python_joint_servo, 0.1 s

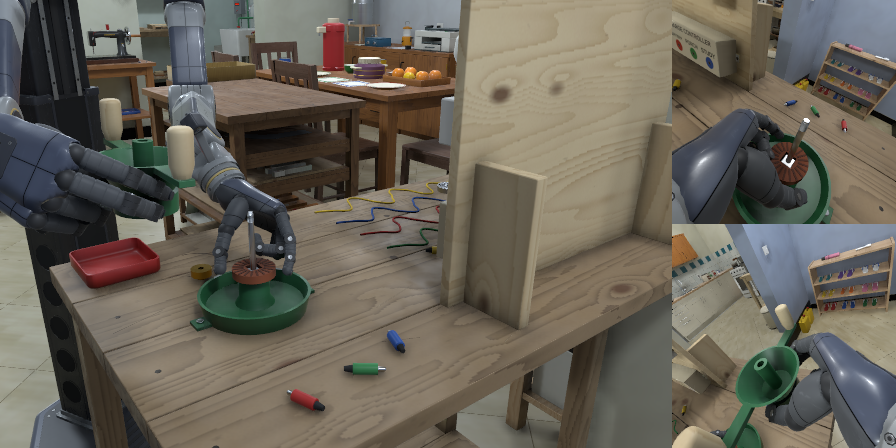R joints 51 50 0 55 62 -86 -2, 570 -478 1050, 31 79 -53, 93 -37 0, 49, tips 14 13 124, 23 78 126, 5 77 125, -10 43 56, -22 41 51. L joints -51 38 1 48 -42 -39 112, 546 -264 882, 29 -69 -67, -92 -39 0, 50, tips 15 -2 125, 15 -92 125, 6 -43 75, -9 -40 66, -21 -39 60. Torso joints 642. Base. Camera 947 -855 1209, -40 84 -36, 90 43 0
right.servo_j([0.897, 0.877, 0.001, 0.954, 1.090, -1.499, -0.041])
right.gripper.move(0.049)
right.move_thumb(0.014, 0.013, 0.124)
right.move_index(0.023, 0.078, 0.126)
right.move_middle(0.005, 0.077, 0.125)
right.move_ring(-0.010, 0.043, 0.056)
right.move_little(-0.022, 0.041, 0.051)
left.servo_j([-0.898, 0.662, 0.017, 0.834, -0.725, -0.674, 1.952])
left.gripper.move(0.050)
left.move_thumb(0.015, -0.002, 0.125)
left.move_index(0.015, -0.092, 0.125)
left.move_middle(0.006, -0.043, 0.075)
left.move_ring(-0.009, -0.040, 0.066)
left.move_little(-0.021, -0.039, 0.060)
torso.move(0.642)
base.move(0.000, 0.000, 0.000)

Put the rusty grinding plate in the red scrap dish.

right.servo_j([0.898, 0.878, 0.000, 0.956, 1.091, -1.501, -0.038])
right.gripper.move(0.035)
right.move_thumb(0.020, 0.043, 0.118)
right.move_index(0.022, 0.062, 0.123)
right.move_middle(0.005, 0.062, 0.121)
right.move_little(-0.021, 0.041, 0.052)
left.servo_j([-0.899, 0.660, 0.017, 0.836, -0.725, -0.674, 1.953])
left.gripper.move(0.041)
left.move_thumb(0.015, -0.010, 0.125)
left.move_index(0.015, -0.082, 0.125)
left.move_middle(0.006, -0.043, 0.074)
left.move_ring(-0.010, -0.040, 0.066)
left.move_little(-0.021, -0.038, 0.059)
